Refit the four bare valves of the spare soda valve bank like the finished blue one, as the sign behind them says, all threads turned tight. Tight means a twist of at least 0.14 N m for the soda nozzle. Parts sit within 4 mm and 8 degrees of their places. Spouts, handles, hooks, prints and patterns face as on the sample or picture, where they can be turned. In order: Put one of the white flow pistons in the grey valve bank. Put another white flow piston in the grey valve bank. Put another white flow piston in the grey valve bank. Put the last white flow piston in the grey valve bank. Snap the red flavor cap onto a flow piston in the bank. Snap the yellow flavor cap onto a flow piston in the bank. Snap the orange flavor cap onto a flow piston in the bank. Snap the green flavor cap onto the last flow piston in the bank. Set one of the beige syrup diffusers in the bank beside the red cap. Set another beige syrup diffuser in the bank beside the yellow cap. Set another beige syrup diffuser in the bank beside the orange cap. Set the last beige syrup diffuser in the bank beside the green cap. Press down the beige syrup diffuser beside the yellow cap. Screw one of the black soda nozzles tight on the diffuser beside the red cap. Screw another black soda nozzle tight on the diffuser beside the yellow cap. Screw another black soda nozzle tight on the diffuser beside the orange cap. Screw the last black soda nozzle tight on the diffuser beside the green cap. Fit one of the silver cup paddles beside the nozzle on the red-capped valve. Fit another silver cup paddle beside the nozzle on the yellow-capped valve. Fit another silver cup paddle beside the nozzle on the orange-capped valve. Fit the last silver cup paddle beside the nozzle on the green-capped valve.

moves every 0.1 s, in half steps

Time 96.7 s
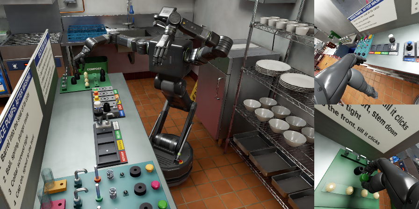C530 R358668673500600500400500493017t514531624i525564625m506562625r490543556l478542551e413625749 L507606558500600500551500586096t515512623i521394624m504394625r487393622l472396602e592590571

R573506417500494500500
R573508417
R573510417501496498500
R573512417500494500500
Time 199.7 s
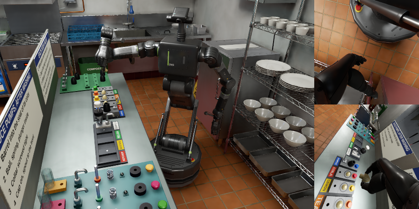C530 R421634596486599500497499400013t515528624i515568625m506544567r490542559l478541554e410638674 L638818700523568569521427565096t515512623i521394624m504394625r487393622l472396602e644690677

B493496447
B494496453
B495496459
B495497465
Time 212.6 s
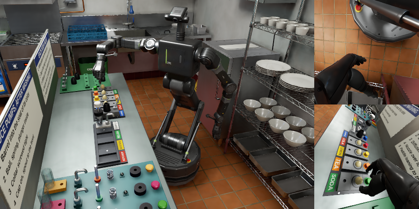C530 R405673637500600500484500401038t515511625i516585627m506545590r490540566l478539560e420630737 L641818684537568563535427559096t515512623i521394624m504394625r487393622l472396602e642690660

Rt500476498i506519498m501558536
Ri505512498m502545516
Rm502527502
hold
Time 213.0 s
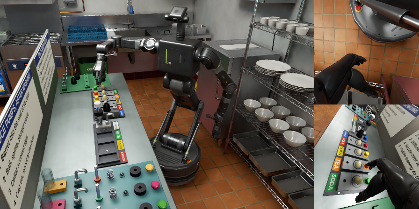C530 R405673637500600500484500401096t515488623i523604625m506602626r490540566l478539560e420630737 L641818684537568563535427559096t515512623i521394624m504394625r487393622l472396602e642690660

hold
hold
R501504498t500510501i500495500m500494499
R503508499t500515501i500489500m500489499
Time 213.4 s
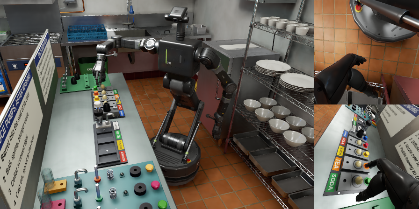C530 R405673637500600500484500401096t515490624i523602626m506605626r490540566l478539560e420630737 L641818684537568563535427559096t515512623i521394624m504394625r487393622l472396602e642690660

R503512499t500515501i500490500m500489500
R501512498t500512500i500494498m500488500
R499512497t500513500i500493499m500488500
R499512497t500512500i500489500m500488500
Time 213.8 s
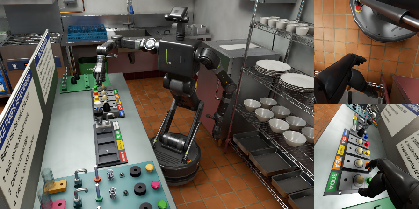C530 R405676637500600500484500401065t515509624i523590625m506589625r490540566l478539560e420630737 L641818684537568563535427559096t515512623i521394624m504394625r487393622l472396602e642690660

R502512496t500505500i500487500m500488500
R501510498t500503500i500495500m500495500
R501510498t500502500i500495500m500495500
R499508497i500498500m500499500
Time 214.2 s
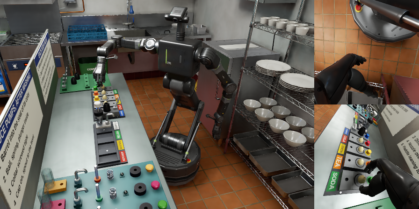C530 R405679637500600500484500401046t515516624i523578625m506578625r490540566l478539560e420630737 L641818684537568563535427559096t515512623i521394624m504394625r487393622l472396602e642690660

R500508496t501511499i500493500m500494499r500501498l501500498
R500506496t500502500i500499500m500498500r500500501l501500500
Rt500498500m500500501r500500501
R501500498l500500501
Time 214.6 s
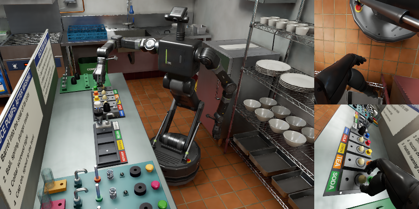C530 R405680637500600500484500401042t515519624i523576625m506576626r490540566l479539559e420631737 L641818684537568563535427559096t515512623i521394624m504394625r487393622l472396602e642690660

Rt500499500i501500500m500499500
Rt500507500i500497500m500497499r500500499l500500499
R499500497t500502500i500498500m500498499r499500500l501500500
R499512497r500500501l500500501
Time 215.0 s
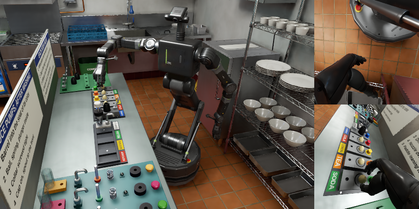C530 R405680637500600500484500401037t515521624i524574625m506574625r490540566l479539559e420630737 L641818684537568563535427559096t515512623i521394624m504394625r487393622l472396602e642690660

R502524496r500500501l500500501
R502520496
hold
hold
Rt500503500i500497500m500498500
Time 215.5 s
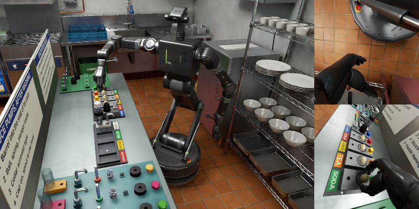C530 R405683637500600500484500401039t515520624i524574625m506574625r490540567l479539560e420631737 L641818684537568563535427559096t515512623i521394624m504394625r487393622l472396602e642690660

Rt500508500i500492500m500492500
Rt500512500i500488500m500489500
Rt500510500i500490500m500489500
Rt501505498i500498499m500499499r500500499l500500499
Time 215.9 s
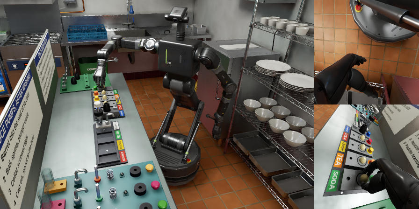C530 R405683637500600500484500401023t515527625i524565626m506566626r490540567l479539560e420631737 L641818684537568563535427559096t515512623i521394624m504394625r487393622l472396602e642690660

Rt502516494i499494497m500495496r500500497l501500497
Rt503527489i498489495m499490494
Rt503526490i498487496m499488495r500500497l501500497
Rt503526490i498485495m500487495r500500497l501500497
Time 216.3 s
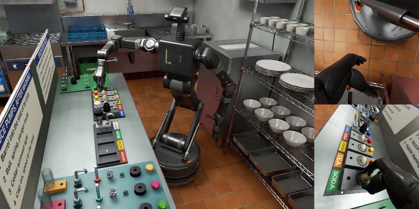C530 R405683637500600500484500401021t515530623i524566625m506566624r490540563l479539557e420631737 L641818684537568563535427559096t515512623i521394624m504394625r487393622l472396602e642690660

R499504497r500500497
R499510497r500500497l500500498
R501518498i497486496r500500497l500500498
R501524498
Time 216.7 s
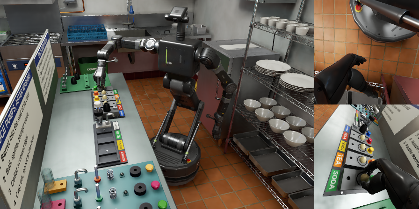C530 R405684637499600499484499401020t515530623i525565625m507566624r490540560l479539554e420631737 L641818684537568563535427559096t515512623i521394624m504394625r487393622l472396602e642690660

R501528498r500501498l500501498
R501530498
R501526498
Rm499488496r500501499l500501499
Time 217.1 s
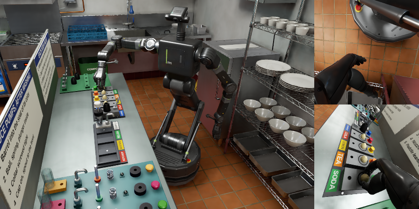C530 R405686637499600499484499401020t515529623i524564625m507565624r490541558l479540552e420631737 L641818684537568563535427559096t515512623i521394624m504394625r487393622l472396602e642690660

R500522500503500497500
hold
Rt503527490r499501499l500501499
R500520500
R500510500
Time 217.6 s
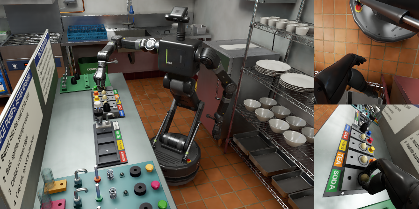C530 R405686637500600499484499401020t515529623i524564625m506565624r490542556l478542551e420632737 L641818684537568563535427559096t515512623i521394624m504394625r487393622l472396602e642690660

R500500500t502521493i499490497m500491497r500501500
R503498499t501507498i499496499m500497499
Rt500499500i499500500m500501500r500499500
Rt500499500i500501500r500499500
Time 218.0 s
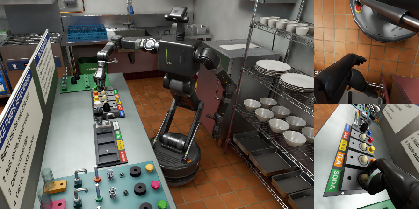C530 R405686637500600500484500401024t515527624i524566625m506567625r490542556l478542551e420631737 L641818684537568563535427559096t515512623i521394624m504394625r487393622l472396602e642690660

Rt500499500i500502500m500501500
R501500498t500498500i500502500m500502500
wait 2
R501496498
R499474497
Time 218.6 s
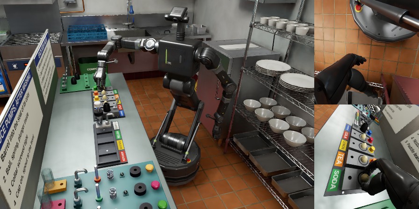C530 R405686637500600500484500401028t515525624i524568625m506569625r490542556l478542551e420631737 L641818684537568563535427559096t515512623i521394624m504394625r487393622l472396602e642690660

R499452493
R493460473t500499500r500500501l500499501
R488484453i500501500r500500504
R488510459r500499503l501498505
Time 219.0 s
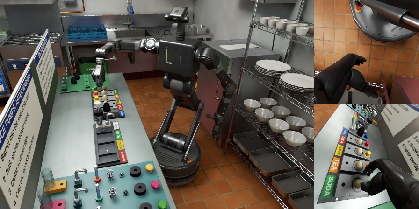C530 R404679631500600500484500401029t514525624i524569625m506569625r490541559l478541552e418636732 L641818684537568563535427559096t515512623i521394624m504394625r487393622l472396602e642690660

R495526482t501499501i500501500m500501501r500499506l501499504
R499524497
R502528501r500500504l500500502
R500530500t500498501r500500502
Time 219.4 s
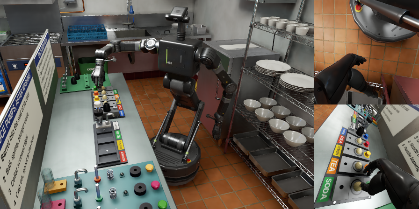C530 R403680630499600500484500401029t514526624i524569625m506570626r490540564l478540556e418638730 L642819684537568563535427559096t515512623i521394624m504394625r487393622l472396602e642690660

Rl500500502
Rt501497501r500500501
Rl500500502
Rt501497502
R500526500
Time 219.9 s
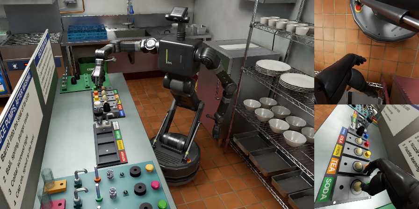C530 R403680630500600501484501401030t514525624i524569625m506570626r490540565l478540559e418639730 L641818684537568563535427559096t515512623i521394624m504394625r487393622l472396602e642690660

R500510500l501500500
R500492500t502496501
R499478497t502496501
R501468492t501498500
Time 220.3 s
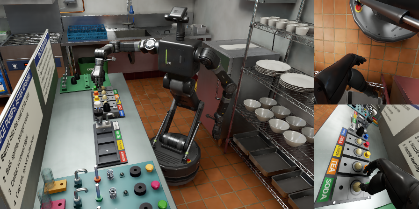C530 R403679630500600501484501401033t516522625i524569625m506570626r490540565l479540559e418639729 L641818684537568563535427559096t515512623i521394624m504394625r487393622l472396602e642690660

R511470470t499501499l500499501
R518476447t499502499r500500501e487528446
R520486421500502500500e486538421
R525490406e489540405
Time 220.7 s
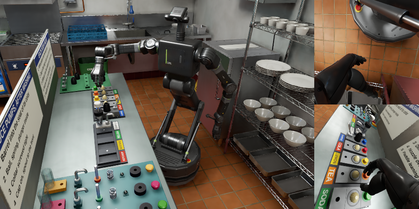C530 R406674621500600500484500401031t515523624i524569625m506570626r490540566l479539559e415644719 L641818684537568563535427559096t515512623i521394624m504394625r487393622l472396602e642690660

R529496399e494538398
R529500399
R528506405500502500500
R524512419
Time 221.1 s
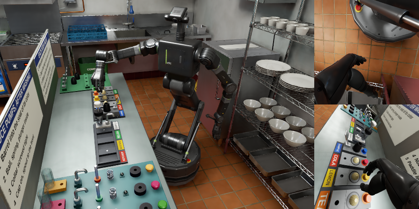C530 R412674600501600500483500402031t515523624i524569625m506570626r490540566l479539560e415651697 L641818684537568563535427559096t515512623i521394624m504394625r487393622l472396602e642690660

R515524448
R507534475
R501538492
R499536497
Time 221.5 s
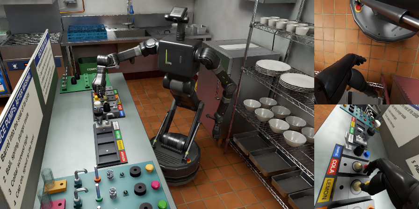C530 R414680593501600500482500402031t515523624i524569625m506570626r490540566l479539560e417654691 L641818684537568563535427559096t515512623i521394624m504394625r487393622l472396602e642690660

R496528498
R498530499
R498532499502500501500
Rt501501501
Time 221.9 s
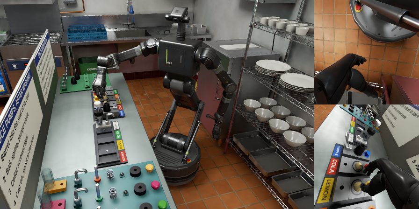C530 R414680593500600500482500402032t514523624i524569625m506570626r490540566l479539560e417655691 L642819684537568563535427559096t515512623i521394624m504394625r487393622l472396602e642690660

hold
hold
R497512501
R497494501
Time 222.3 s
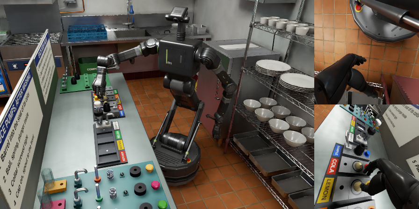C530 R414680593500600501482501402031t515524624i524569625m506570626r490540566l479539560e417655690 L641819684537568563535427559096t515512623i521394624m504394625r487393622l472396602e642691660

R497480507497496501500t501501501
R495470520497492503500t501499500i500503500m500502499
R493472545498488504500t500492500i500508500m500508500
R487482567500482504500t500490500i500510500m500509500
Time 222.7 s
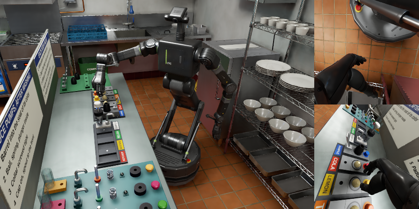C530 R413676597499600500487500401036t516522625i524573625m506573625r490540566l479539560e415652695 L641818684537568563535427559096t515512623i521394624m504394625r487393622l472396602e642690660

R481490586500480504500i500507500
R479494600500480504500
R478494606500480504500
R478494606500480504500
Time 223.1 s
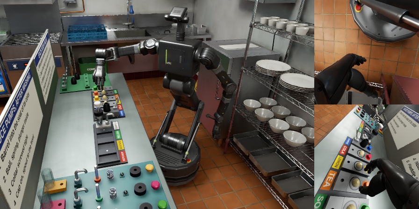C530 R409674618494600500502500400050t515514625i524580625m506579626r490540566l479539560e415646716 L641818684537568563535427559096t515512623i521394624m504394625r487393622l472396602e642690660

R479494605501480503500
R478496606501480503500
R479498605500480504500
R479496605500480504500e550386589
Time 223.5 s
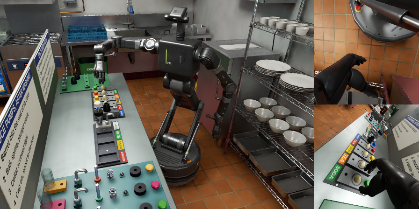C530 R405674638492600499514500401050t515514625i524580625m506579626r490540566l479539560e421628739 L641818684537568563535427559096t515512623i521394624m504394625r487393622l472396602e642690660

R479496605500480504500e555402573
R476498606498480504500
R478500606498480504500
R478500606498480504500
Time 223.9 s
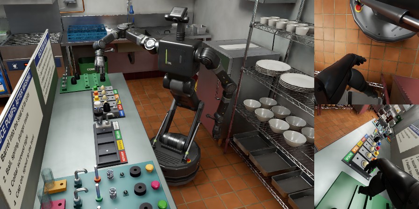C530 R400673664488599496530500405050t515514625i524580625m506579626r490540566l479539560e432611752 L641818684537568563535427559096t515512623i521394624m504394625r487393622l472396602e642690660

R480500607498480504500
R480502607500480504500
R478502606500478504500
R478502606498478505500
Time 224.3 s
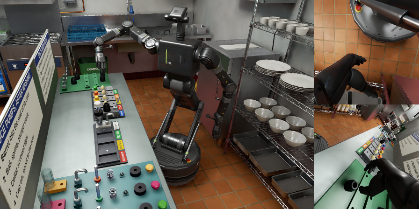C530 R395674687485599493543500410050t515514625i524580625m506579626r490540566l479539560e442608761 L641818684537568563535427559096t515512623i521394624m504394625r487393622l472396602e642690660

R478504606498480505500
R479506605500480504500
R480508596500478504500
R484510583498480504500
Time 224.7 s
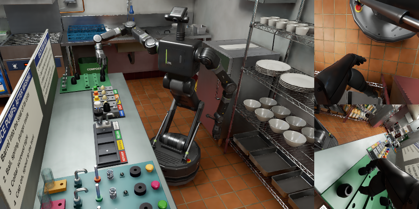C530 R390675709483598488556500417050t515514625i524580625m506579626r490540566l479539560e447610765 L641818684537568563535427559096t515512623i521394624m504394625r487393622l472396602e642690660

R489516559498484504500
R492520536499488502500
R496514514
R499504502502498501500
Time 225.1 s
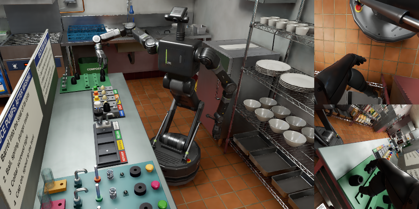C530 R388679718483597485564499423050t515514625i524580625m506579626r490540566l479539560e447612766 L641818684537568563535427559096t515512623i521394624m504394625r487393622l472396602e642690660

hold
hold
hold
hold
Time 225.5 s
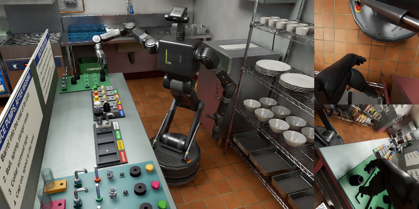C530 R389679718483597486564500423050t515514625i524580625m506579626r490540566l479539560e447612766 L641818684537568563535427559096t515512623i521394624m504394625r487393622l472396602e642690660

R498526499
R499550502
R498556499e487512494
R499544497e490506493
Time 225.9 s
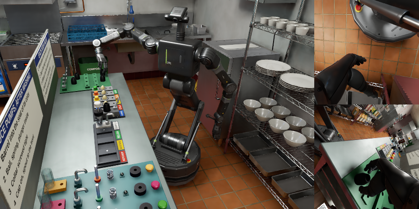C530 R388689719483597486564500423050t515514625i524580625m506579626r490540566l479539560e445614765 L641818684537568563535427559096t515512623i521394624m504394625r487393622l472396602e642690660

R502524496
hold
hold
R501498498t500506500i500497500m500497500
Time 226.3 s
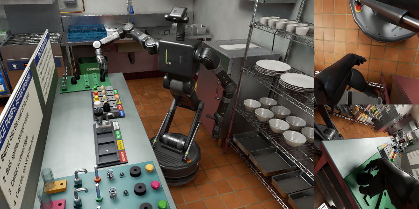C530 R388690719483597486564500423050t515514625i524580625m506579626r490540566l479539560e444614765 L641818684537568563535427559096t515512623i521394624m504394625r487393622l472396602e642690660

Rt500512500i500491500m500491500
Rt500508500i500488500m500488500
Rt500506499i500492500m500495500
Rt500508498i500498499m500498499
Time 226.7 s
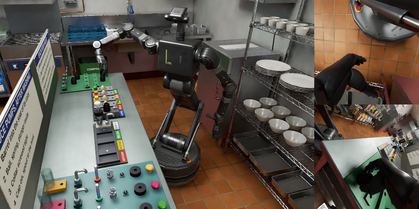C530 R388691719483597486564500423036t515520625i524571626m506572626r490540566l479539560e444614765 L641818684537568563535427559096t515512623i521394624m504394625r487393622l472396602e642690660

Rt501522494i499494498m500494497r500500498l500501498
Rt503532490i498487497m500487495r500500497l501500497
Rt503533488i498484496m500484494r500500497l501501497
R502496496500498500500i498483496m500483494r500500497l501501497
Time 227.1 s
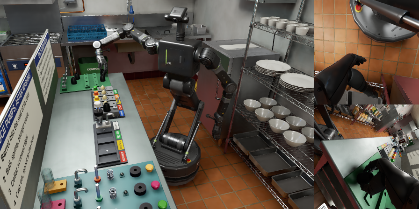C530 R388691719483597486564500423033t515525624i524573626m506573625r490540563l479540556e444614765 L641818684537568563535427559096t515512623i521394624m504394625r487393622l472396602e642690660

R502482496r500500497
R501468494500496500500r500500497l500500498
R504454482500492500500i497482495r500500497l500500498
R508446464500488500500
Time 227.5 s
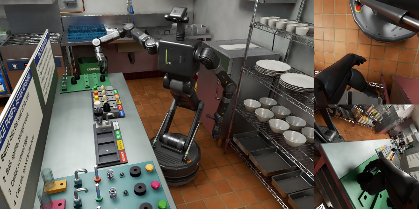C530 R389684717483597485567500426033t515525624i524573625m506573625r490540559l479540554e445613765 L641818684537568563535427559096t515512623i521394624m504394625r487393622l472396602e642690660

R515444439500486500500t504531489r500501497l500501498
R518450416500486500500
R523460401501486498500
R526468395500486500500r499501499l500501499
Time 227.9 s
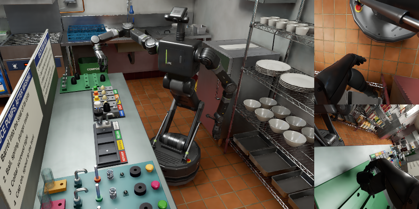C530 R392675702485597483574500432033t516524624i524573625m506573625r490541557l479541552e442613762 L641818684537568563535427559096t515512623i521394624m504394625r487393622l472396602e642690660

R527474393500486500500
R526478391500486500500
R526484391500486500500r500501499
R526486391500486500500
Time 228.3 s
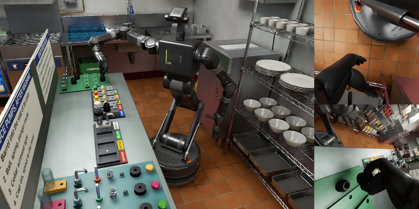C530 R398671677487598482581500441033t516524624i524573625m506572625r490542556l478542551e433617755 L641818684537568563535427559096t515512623i521394624m504394625r487393622l472396602e642690660

R526488391500486500500
R526490389500486500500
R526492391500488500500
R527494392498488499500
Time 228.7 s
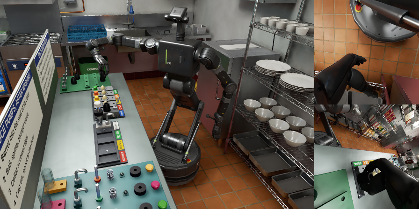C530 R404669654489598481586500449033t516524624i524573625m506572625r490542556l478542551e422627741 L641818684537568563535427559096t515512623i521394624m504394625r487393622l472396602e642690660

R528496390498486499500
R526498389500486500500
R525498388499486502500
R526500389499486502500
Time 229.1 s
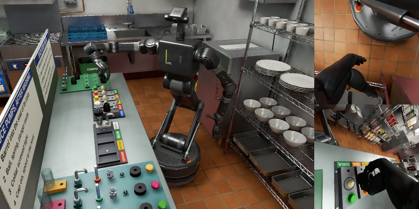C530 R408669634491598480590500457033t516524624i524573625m506572625r490542556l478542551e415637720 L641818684537568563535427559096t515512623i521394624m504394625r487393622l472396602e642690660

R527500392500486500500e487522393
R527502392500486500500e494514392
R526502391499486502500
R526506391499486502500
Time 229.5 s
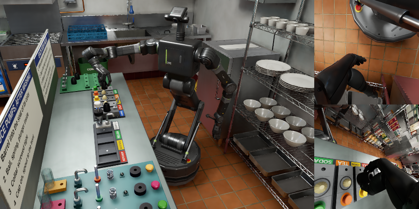C530 R415669609493598479595500468033t516524624i524573625m506572625r490542556l478542551e413641696 L641818684537568563535427559096t515512623i521394624m504394625r487393622l472396602e642690660

R526508391500486500500
R525510393500488500500
R524510399499486502500
R521512415499486502500
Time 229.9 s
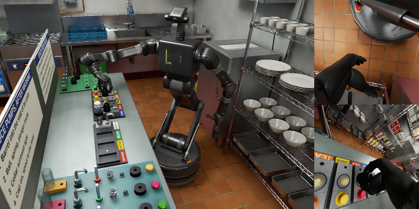C530 R420671587495598479598500478033t516524624i524573625m506572625r490542556l478542551e418642672 L641818684537568563535427559096t515512623i521394624m504394625r487393622l472396602e642690660

R514520440497490501500t502531489r500501500
R508524464498494499500
R500518485500496500500
hold
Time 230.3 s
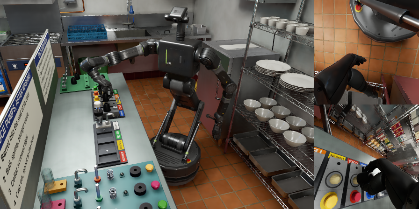C530 R422675581496598478598500483033t515524624i524572625m506573625r490543556l478542551e423642662 L641818684537568563535427559096t515512623i521394624m504394625r487393622l472396602e642690660

R498500499
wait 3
R498500499
hold
hold
R496506500
R493512501
